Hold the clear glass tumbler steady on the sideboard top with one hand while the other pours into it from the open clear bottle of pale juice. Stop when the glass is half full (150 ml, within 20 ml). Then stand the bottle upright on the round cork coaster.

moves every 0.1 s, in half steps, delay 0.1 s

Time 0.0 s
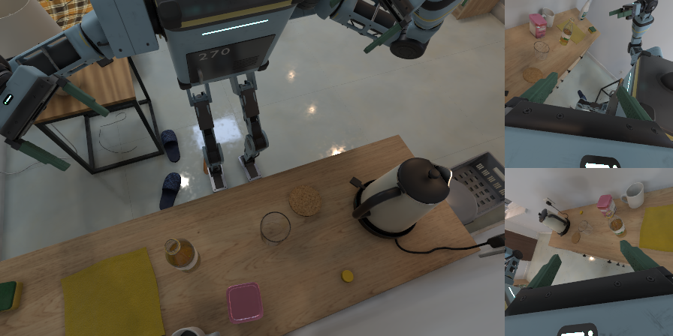C563 R430603320574561470439542433110e353627374 L552591383423551461440464572110e621631430

hold
R500508500 L500508498e506502509
R502524498e498518500 L502524498e511508520
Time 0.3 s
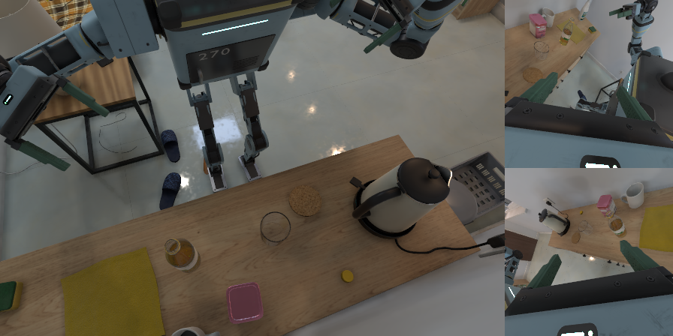C563 R429603320574561470439542433110e353627374 L552591383423551461440464572110e621631430

R502540498502500500500e498532500 L502540498502500500500e516520526
R500546500e500546498 L500546500e514528526
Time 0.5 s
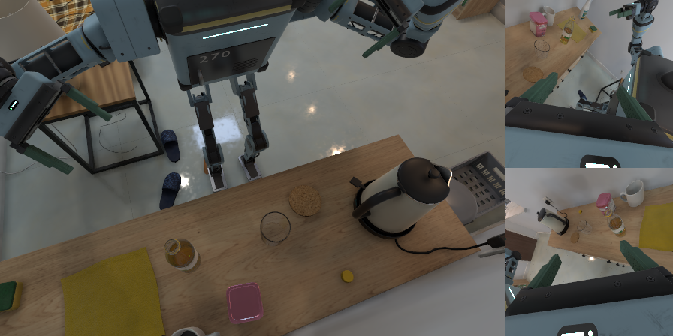C563 R430607320574561471439542433110e353629374 L552595383423551461440464572110e622632432

R498550500e504552497 L500548500e512530526
R498542500e502546498 L500542502e512528522
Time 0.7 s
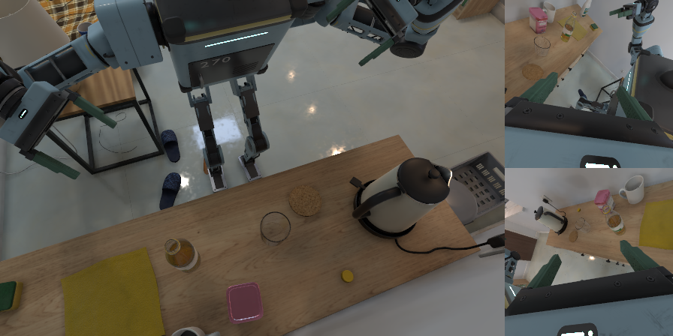C563 R430612320574561471439542433110e353634374 L552600383423551462440464571110e624635435

R500532502e499536496 L498530502498500500500e510524513
R500516502498500500500e497520496 L498516502e509512507
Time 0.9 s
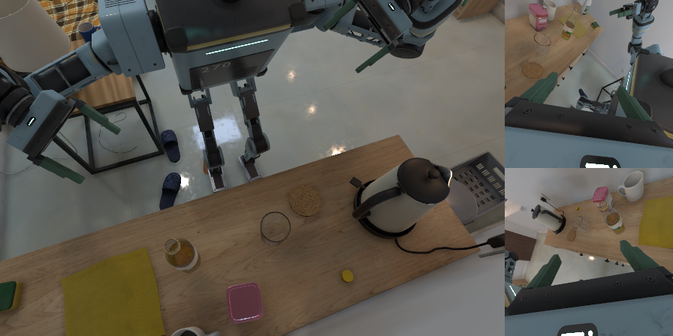C563 R430617320574561471439542433110e353640374 L552605383423551462440464571110e625638437

Le505500505
hold
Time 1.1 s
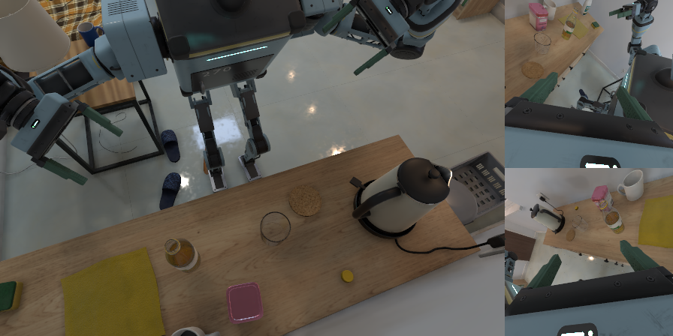C563 R430618320574561470439542433110e353642373 L552606383423551461440464572110e626639438

R500498500
R500502500 L500502500
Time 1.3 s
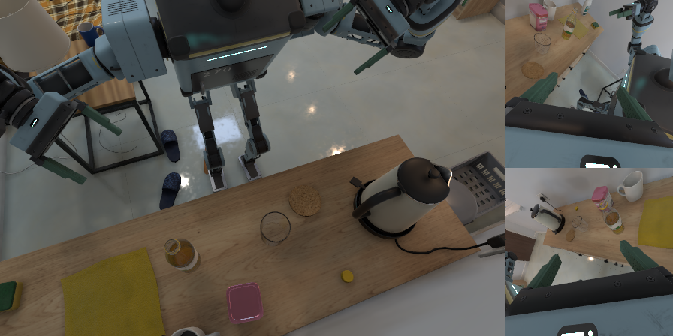C563 R430617320574561470439542433110e353642373 L552606383423551461440464572110e626639438

hold
R502506498 L499506494
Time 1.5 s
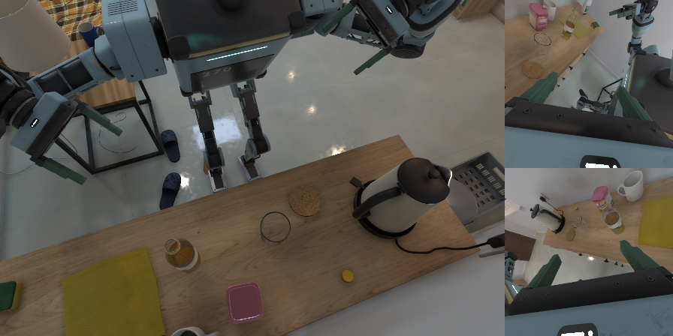C563 R430618320574561470439542433110e353642373 L552606383423551461440464572110e626639439

R507514493496502503500 L496514485498500498500
R516528485493504505497 L491530469495500497500
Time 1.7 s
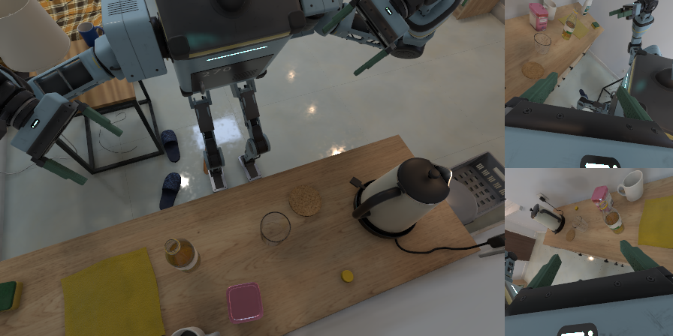C563 R430618320574561470438541433110e353642373 L552606382423551461440464572110e626639438

R525544476489508508500 L488548451495500495500
R529560467488510512495 L484562436495500493500
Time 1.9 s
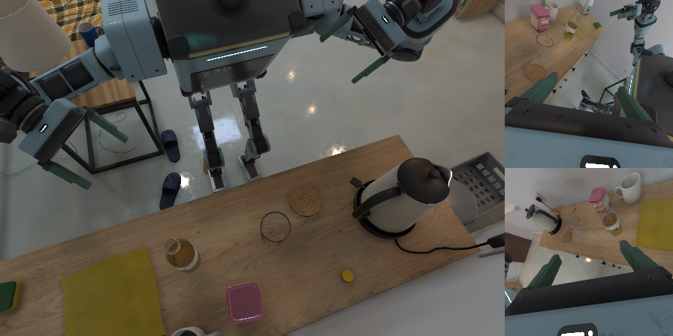C563 R432622318571561467436538433107e353643373 L551610378424551460440467573110e626641437

R536570460484510515500 L480570426493500491500
R538574458482512513496 L480572422493500491497
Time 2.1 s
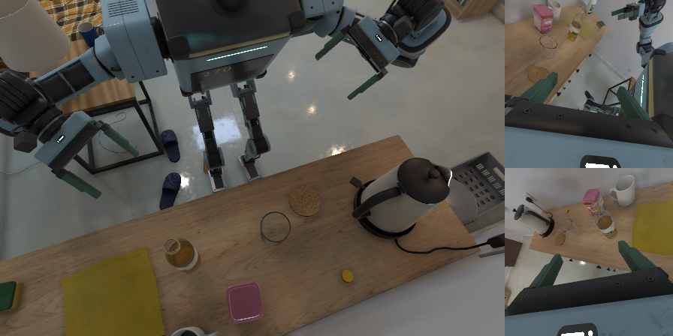C563 R435629314567563461432531434104e353644374 L549618371425552459439470573110e624644434

R538574458482512513500 L480574422493500491500
R535564464484510513497 L483564432493498493500
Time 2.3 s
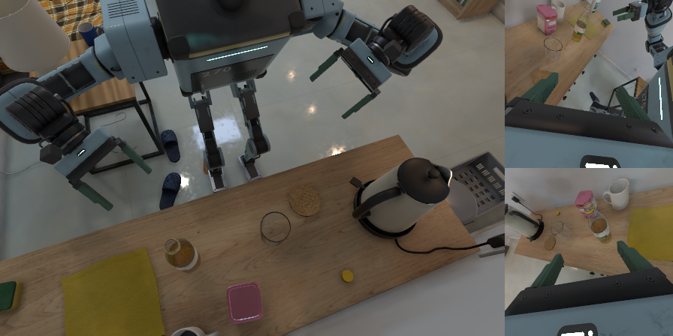C563 R440637309562563454428523435100e353644374 L546625362427554458438474574107e622648430

R528548471487508510500e491450495 L488550449493498495500
R521536478491506507500e491448495 L490538461495500495500
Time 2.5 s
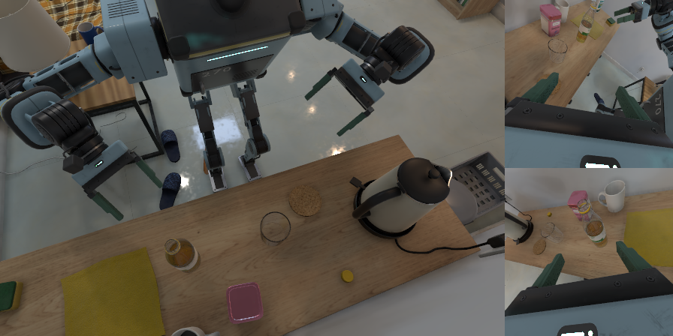C563 R443644306557564448425516436097e352640373 L545632355428554456438478575107e619652426

R517532481491506506500e506486485 L490534465495500495500
R519536479491506506500e520542475 L490538459495498495497
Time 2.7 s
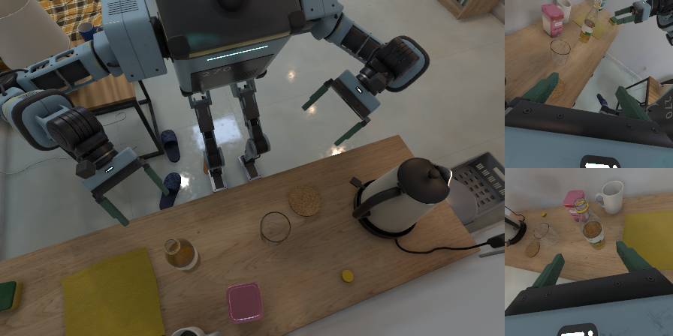C563 R445648303554563445423512438097e352634373 L543636351429555456438480576107e618654424

R524546474489506508500 L487554443495498495500
R526548472487508510497 L483566428493500493500
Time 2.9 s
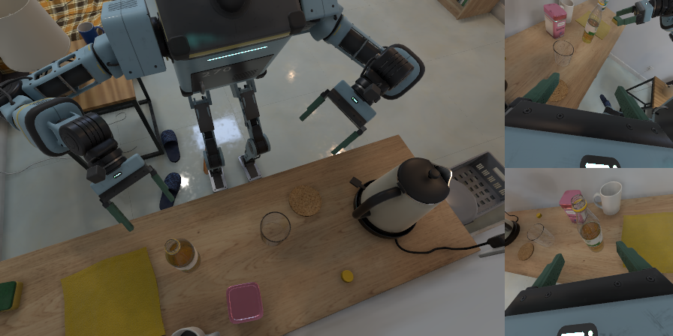C563 R447652301552562441421508439097e354638370 L542641346430555454437483576104e616657422

R521538478491508507500 L480572424493500491500
R512522488495504505500 L480572424493500491500
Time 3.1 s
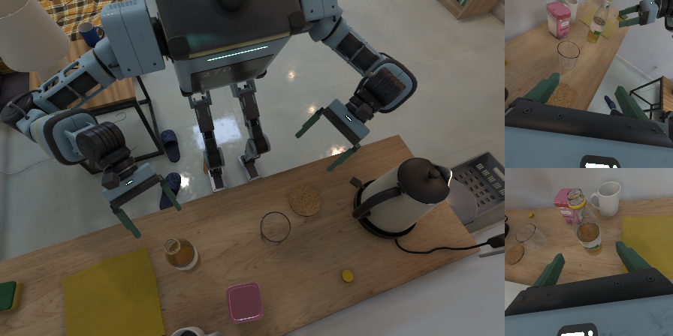C563 R450657298548562437419502441094e358647366 L540648338432556453437487576104e613660418

R503510495 L480572424491500491500
L480572424491498491500
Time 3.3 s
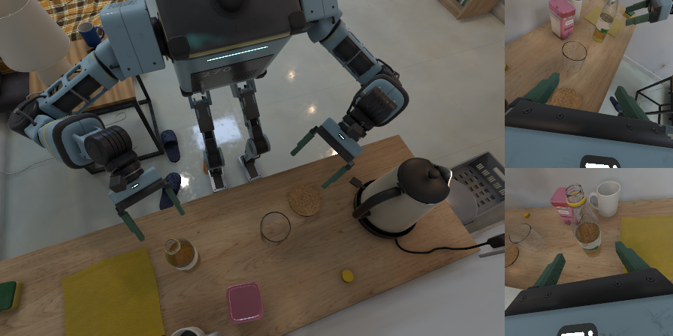C563 R451659297546561436419500442094e361650365 L538656330433557452436491577104e609663414

L481568430493498491500
L484558440495500493500
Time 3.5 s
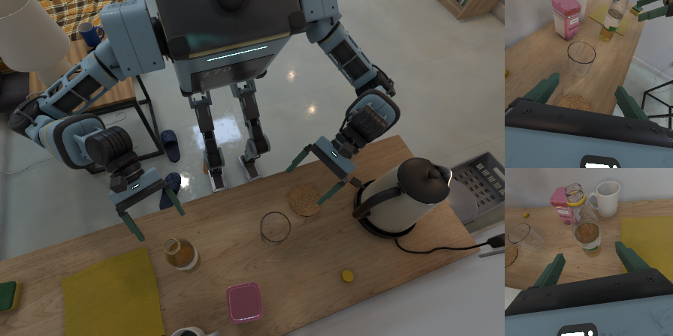C563 R451659297546561436419500442094e361651365 L535664322436557449436496577104e605666411

R502500500 L489542457495500495500
L494524473
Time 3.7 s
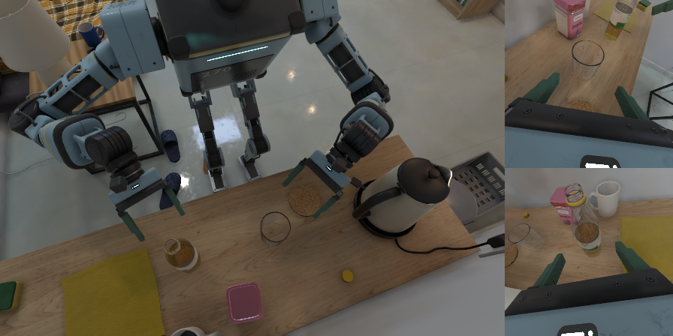C563 R451659297546561436419500442094e361650365 L534670316437558449436499577104e601668408

L498510488
hold
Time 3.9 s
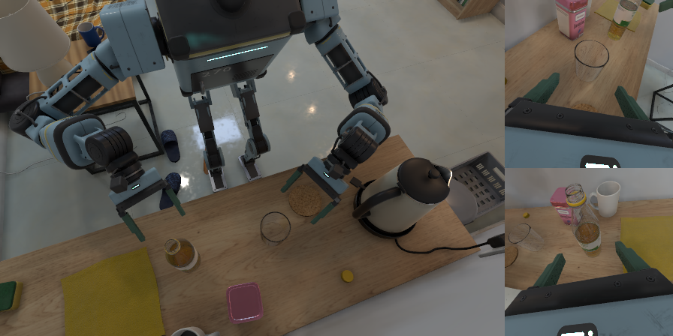C563 R451659297546561436419500442094e361651364 L533672313437558448436500577104e599669406

hold
R505508493 L493506493
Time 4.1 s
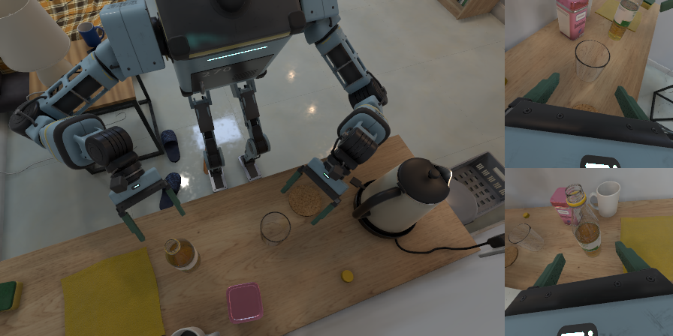C563 R451659297546561436419500442094e361651364 L533672313437558448436500577104e599669406

R513518482 L483516484
R523532466 L467530473498498500500
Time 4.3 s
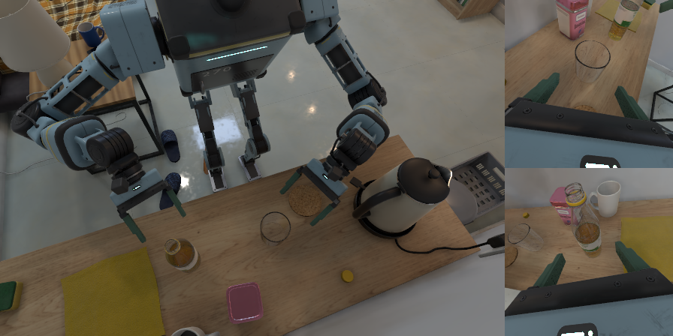C563 R452661296546561436419500442094e361652364 L532673312437558448436500577104e598669406

R530542457 L460538464
R531540455 L456538462
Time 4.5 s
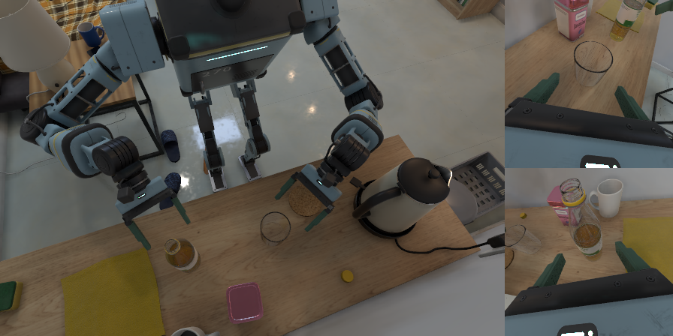C563 R455664291546561436419500442094e365656362 L528677309438557447435500576104e596670404

R530534457 L458532464
R529528463 L461528468
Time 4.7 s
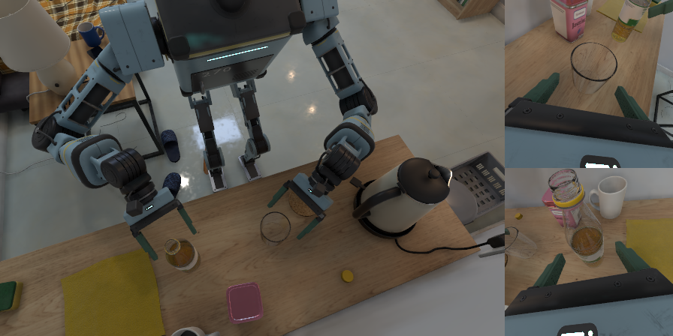C563 R458669286546561436419500442094e370660359 L523681305438557447435500576104e591672401

R525522468 L467522473
R518516475 L477516479
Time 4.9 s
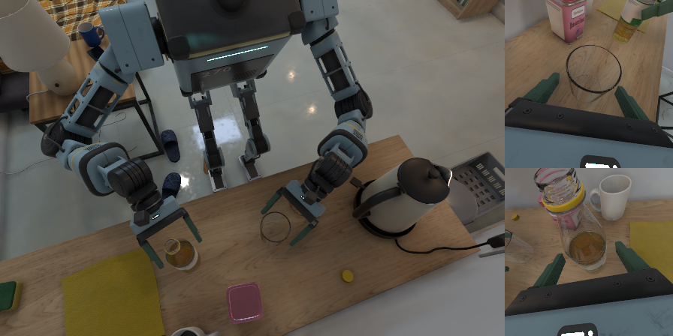C563 R462672283546561436419500442094e374664357 L519684301438557447435500576104e587673398

R512510484 L486510486
L493504493
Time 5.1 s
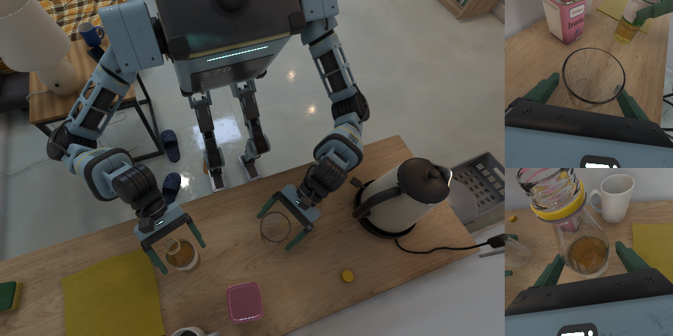C563 R463673280546561436419500442094e377665356 L517685299438557447435500576104e584673396

hold
hold
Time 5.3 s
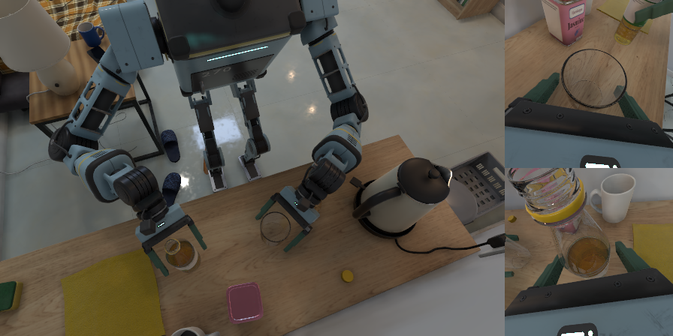C563 R464674280546561436419500442094e378666355 L516685299438557447435500576104e583673395

R500500500500500500460 L500500500500500500465
R500500498500500500460
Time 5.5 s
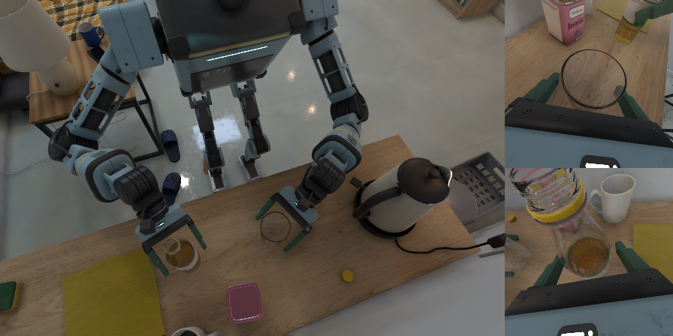C563 R464673280546561436419500442094e378666355 L516685299438557447435500576104e583673395

R500500500500500500460
R500500500500500500460
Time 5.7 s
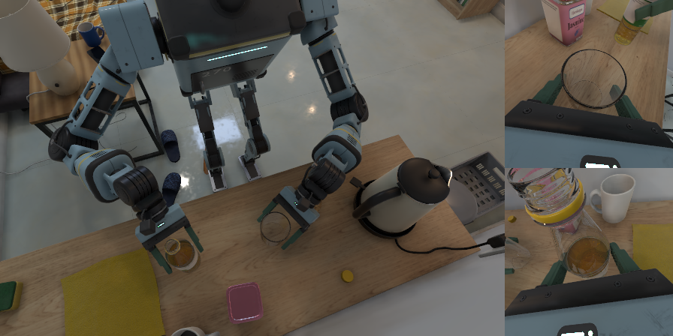C563 R464673279546561436419500442068e378666355 L516685299438557447435500576080e583673395

R500500500500500500460
R500502500500500500490
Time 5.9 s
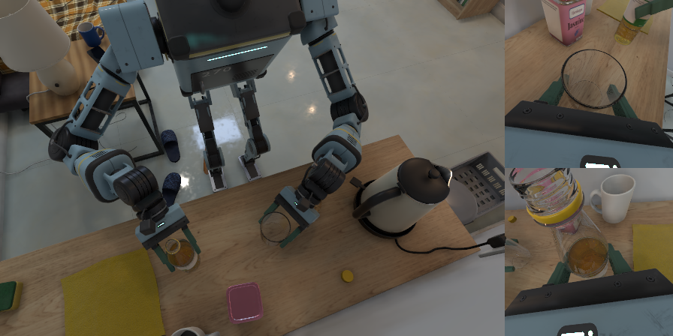C563 R464673279546561436419500442060e378666355 L516685299438557447435500576075e583673395

R500502500500500500490
R500502500500500500490 L500500500500500500490
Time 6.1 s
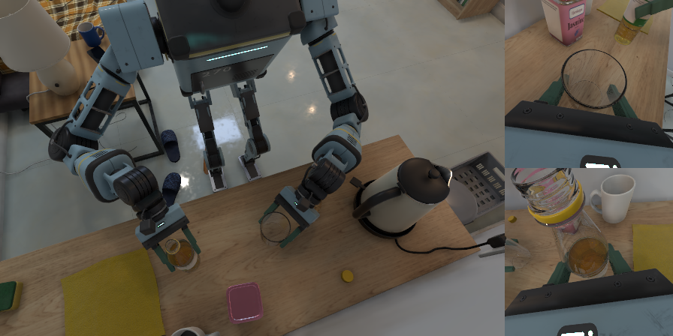C563 R464673279546561436419500442060e378666355 L516685299438557447435500576075e583673395

hold
hold
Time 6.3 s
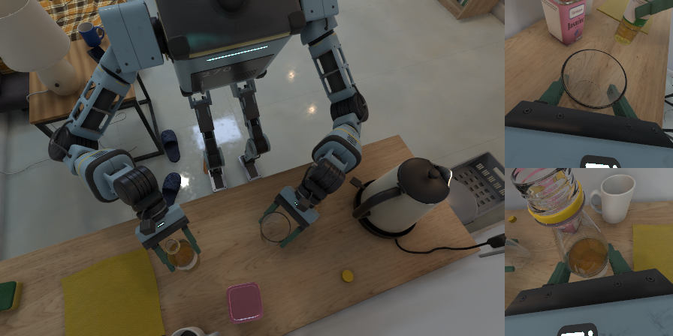C563 R464673279546561436419500442060e378666355 L516685299438557447435500576075e583673395

hold
hold
R500490500
